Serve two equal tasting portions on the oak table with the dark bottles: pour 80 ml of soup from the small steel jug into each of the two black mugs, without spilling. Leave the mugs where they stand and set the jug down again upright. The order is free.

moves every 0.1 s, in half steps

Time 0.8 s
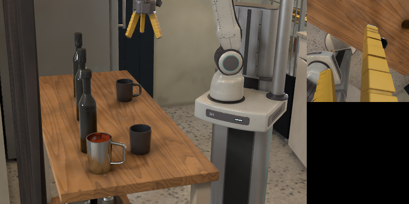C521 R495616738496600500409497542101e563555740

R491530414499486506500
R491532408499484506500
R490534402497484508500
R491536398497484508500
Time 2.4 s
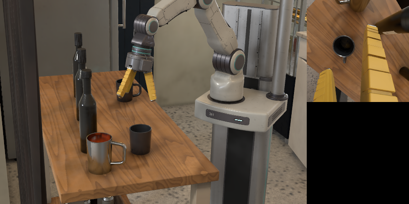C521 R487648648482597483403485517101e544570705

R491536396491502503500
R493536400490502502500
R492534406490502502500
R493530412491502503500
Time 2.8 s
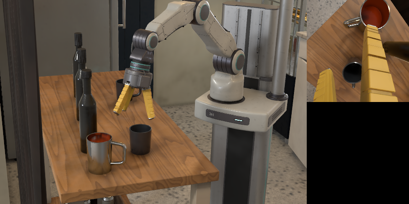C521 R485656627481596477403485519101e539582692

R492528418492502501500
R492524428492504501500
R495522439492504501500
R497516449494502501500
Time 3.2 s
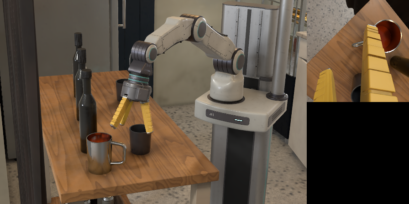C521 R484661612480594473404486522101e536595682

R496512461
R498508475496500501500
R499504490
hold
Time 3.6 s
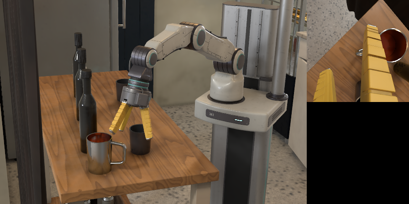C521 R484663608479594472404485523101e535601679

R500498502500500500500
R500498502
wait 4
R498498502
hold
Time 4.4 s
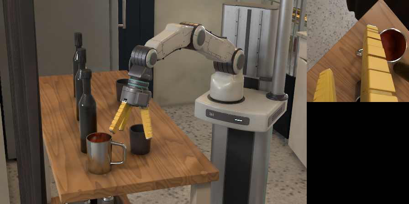C521 R483662608479594472404485523101e535601679

hold
R500502502500500500460
R498512498500500500460
R495524493500500500460
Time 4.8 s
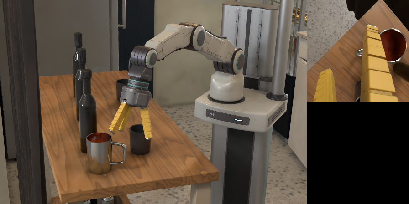C521 R483663608479594472404485523100e535602678

R491536491500500500460
R490544488500500500464
R490544488
R491538491
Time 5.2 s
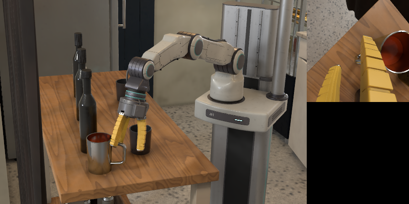C521 R481672605480594472404486523070e533610676

R495526495
R496516497
hold
hold
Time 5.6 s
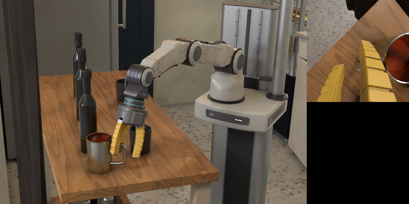C521 R481676604479594472404486523059e532614675

hold
R500500500500500500460
R500500500500500500460
R500500502500500500460
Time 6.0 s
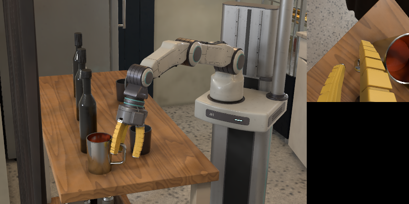C521 R481676604479594472404486523057e532614675

R500498502500500500460
R500498502500500500460
R500500502500500500460
R500500502500500500466
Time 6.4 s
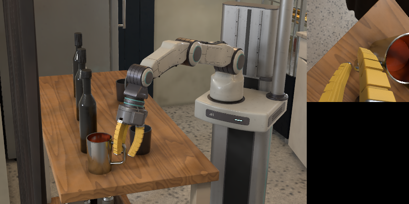C521 R481676604480594472404486522030e532614675

hold
hold
hold
hold
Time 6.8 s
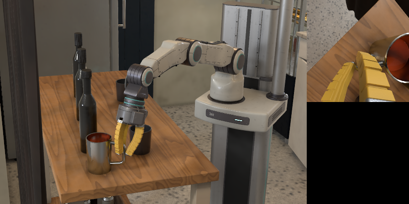C521 R481676604479594472404486522012e532614675

hold
hold
hold
R504502503
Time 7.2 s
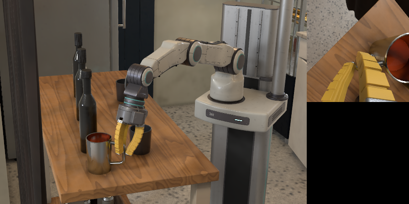C521 R481676604479594472404486522011e532614675

R511502506500500498500
R525502508503500496500
R537502510505500495500
R547502513507500493500
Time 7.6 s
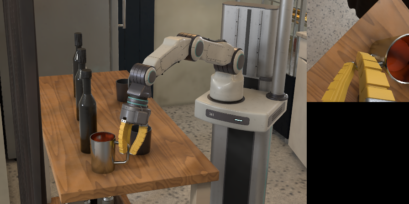C521 R485676605481595473403487522010e534609675

R553502514509500491500
R560500515509498491500
R564500518511498492500
R568500520511498492500
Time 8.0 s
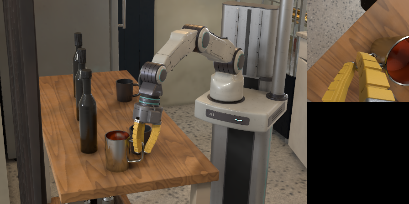C521 R497676609487597480402491520010e539601676

R572502521512498490500
R572500521513496492500
R570500520513496492500
R568500520513496492500
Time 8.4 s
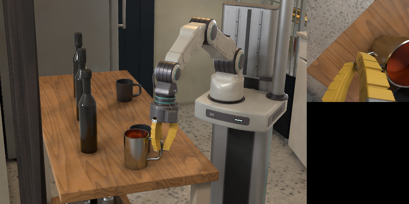C521 R511676613493599488402495517010e545595676

R566500518511496494500
R560500517511496494500
R554500518511496494500
R546500515509498495500
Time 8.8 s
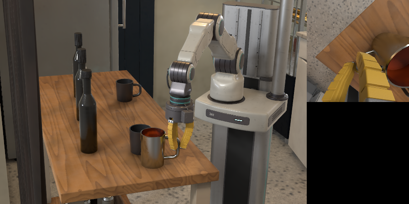C521 R525676617498600496401499514010e551591676

R537500512507498497500
R525500508505498497500
R515500506504498499500
R508500503
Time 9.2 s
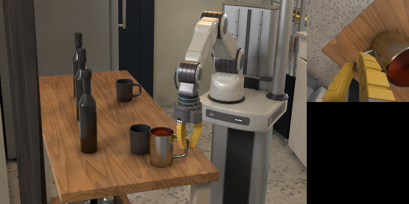C521 R530676618500600500401500512009e554590675

hold
hold
hold
R498500502500500500540
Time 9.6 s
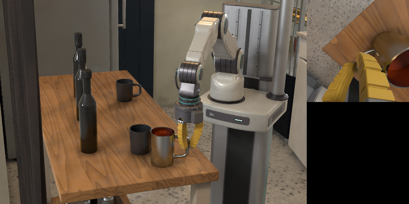C521 R531676618500600500401500512009e554590675

R498500502500500500540
R498500502500500500540
R498498502500500500540
R500498502500500500539
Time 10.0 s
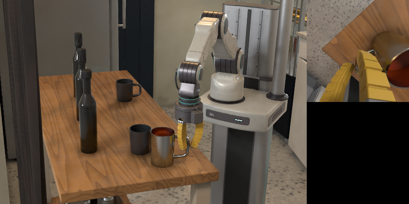C521 R531676618500600500401500512022e554590675

hold
hold
hold
hold
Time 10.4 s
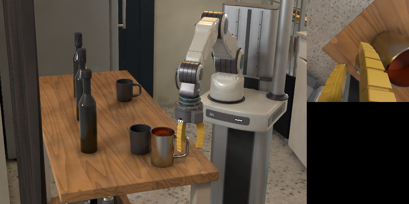C521 R531676618500600500401500512054e554590675

hold
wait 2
R498492502500500500540
R498482502500500500540
R498468502500500500540
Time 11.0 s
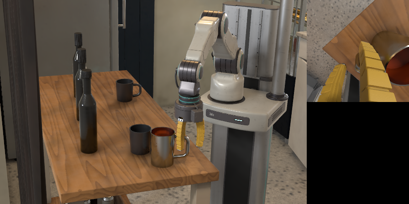C521 R531675618500600500401500512054e554590676

R498458500500502500540
R492454501498510500540
R486456500498522500535
R478462501500534500500
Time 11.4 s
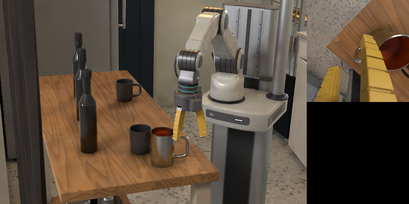C521 R530667618500600500401500517078e554587678

R469468502500544500500
R463474505500552500500
R459480506500558500500
R458488508500562500500
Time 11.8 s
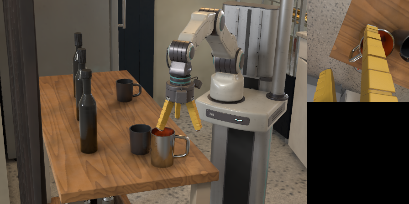C521 R522659619500600500416500554101e551588678

R456492510500562500500
R458494510500558500500
R462496509500554500500
R469500507500546500500
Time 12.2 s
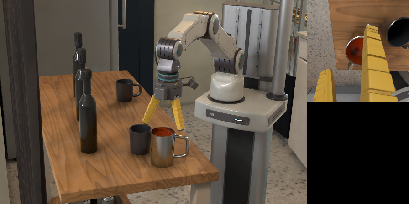C521 R515658620500600500443500582101e546591678

R477500507500534500500
R487500504500518500500
hold
hold
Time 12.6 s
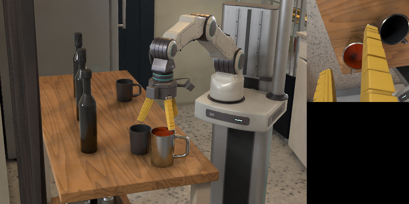C521 R511658621500600500462500592101e544593678

hold
R500512502
R500528502
R500542502
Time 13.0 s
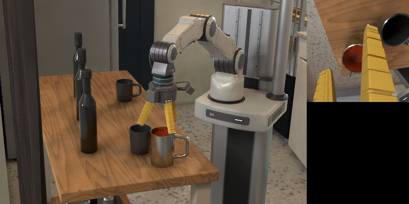C521 R511662621500600500462500592101e544593678

R500548502
R500542502
R500530502
R500516502
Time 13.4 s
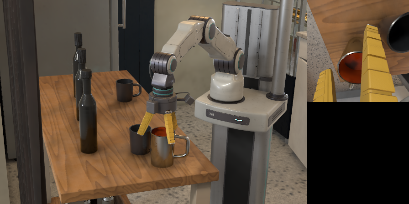C521 R511671621500600500461500592101e543595677

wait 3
R500498502500500500460
R500500502500500500460
R500500502500500500460
hold
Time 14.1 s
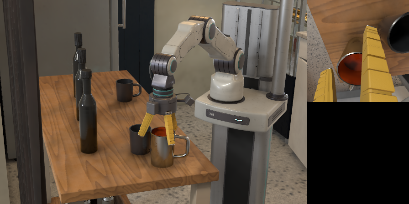C521 R511671621500600500461500592099e543595677

R500498502500500500460
R500498502500500500460
R498500502500500500460
R498498500500500500490
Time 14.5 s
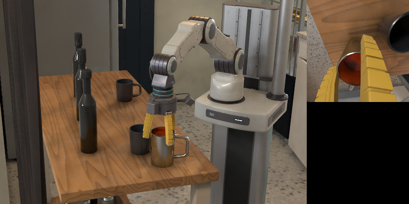C521 R511671621500600500461500592076e543595677

R498498500500500500490
R500498502500500500490
R500498502
hold
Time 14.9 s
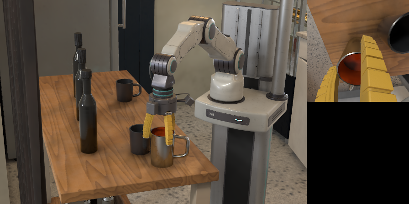C521 R511671621500600500461500592076e543595677

hold
hold
hold
R500492502
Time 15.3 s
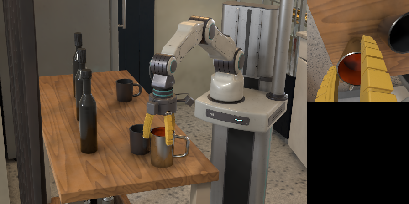C521 R511671621500600500461500592076e543595677

R500486502
R503476509500502500500
R510468518
R514460528498504502500
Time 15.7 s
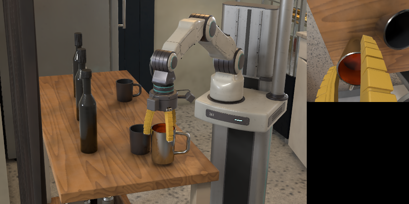C521 R512667623500600501462500593076e544592679

R517456537498506502500
R520454545498510500500
R519454551498512500500
R516454559498514502500
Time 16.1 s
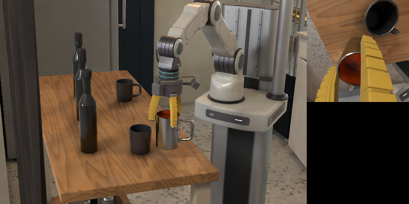C521 R516658631499600498468501595076e549580688

R514454567498516502500
R509456572496518501500
R501458575493522503500
R490462579493526503500
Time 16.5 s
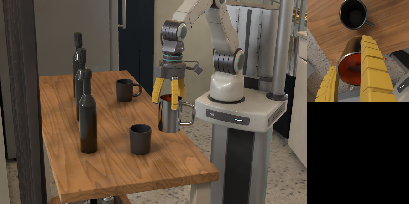C521 R518650646496600495482504598076e555567702

R484466582493530503500
R477470588491534505500
R468474592489538506500
R462478595489542506500
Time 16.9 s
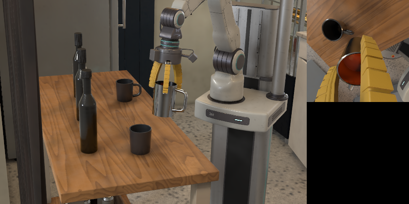C521 R514644662492599490503510599076e560559717

R455484596489544506500
R449488600489546508500
R444490603489550508500
R440492604489552508500
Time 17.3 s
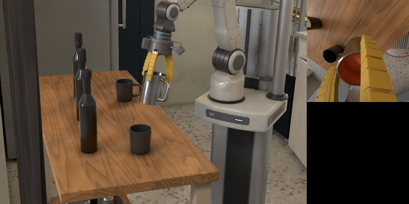C521 R503641685480597486539521590076e565556729

R438494604488552510500
R436498606488552512500
R434500605490552513500
R434502605490550513500
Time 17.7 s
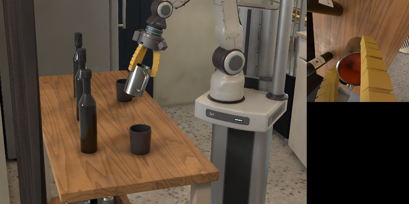C521 R491641707467594488568532566076e567555735

R434504605490548515500
R436506606490548515500
R438506604492546515500
R441508600492542515500
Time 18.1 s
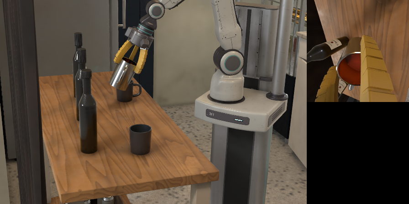C521 R478642728455589495582544537076e563555738

R443510597492540515500
R448512593492538513500
R452514590494536513500
R457514585494532513500
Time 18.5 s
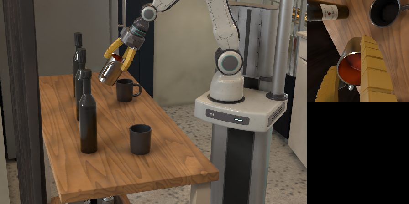C521 R467645748447584504584553510076e555557742

R464516580494530513500
R471518573494526511500
R480520566495524509500
R490522555497520508500
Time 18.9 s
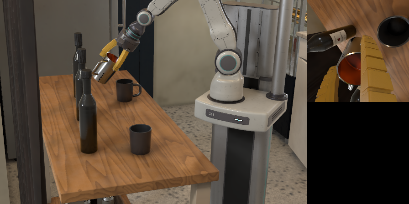C521 R461650764442581511580559491076e548560746

R501524547497518506500
R511524534495516503500
R513518522497512504500
R510510512500506502500
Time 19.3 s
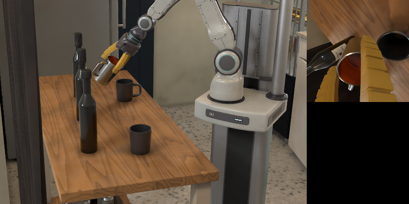C521 R463655772441579516577561480076e546561749

hold
hold
hold
hold
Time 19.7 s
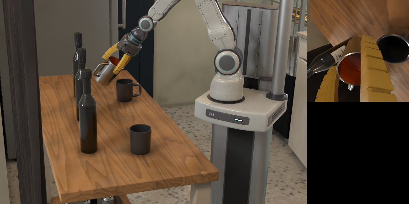C521 R463656772441579516577561479076e546562750

hold
R499498494500500502500
hold
hold
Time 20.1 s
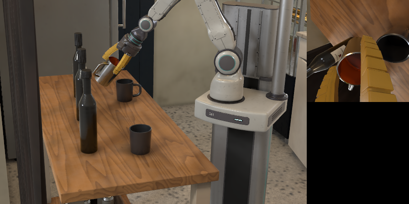C521 R463656772441579516576561479076e546562749

hold
hold
hold
hold
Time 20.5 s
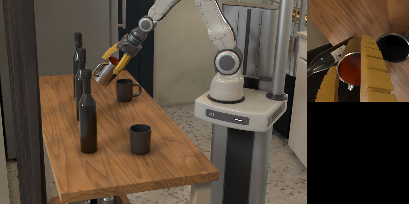C521 R463656772441579516576561479076e546562749

hold
hold
hold
hold
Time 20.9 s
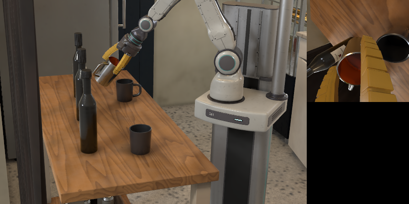C521 R463656772441579516576561479076e546562749

R500500498501500506500
R502504498504500513500
R505508497505500519500
R505508497507500523500
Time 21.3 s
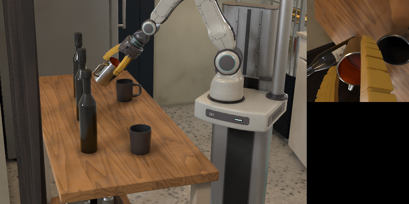C521 R464657772435574518571568480076e545562750

R503506496507500523500
R502502498507500523500
R502502498507500521500
R504502499506500517500
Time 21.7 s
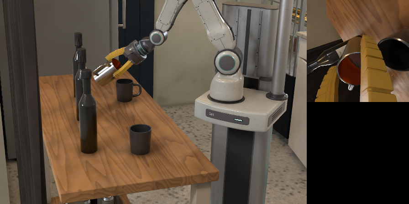C521 R464658772423561521559579484076e542563750

R502498498502500512500
R500498498501500508500
R501498496501500504500
R501498496501500504500
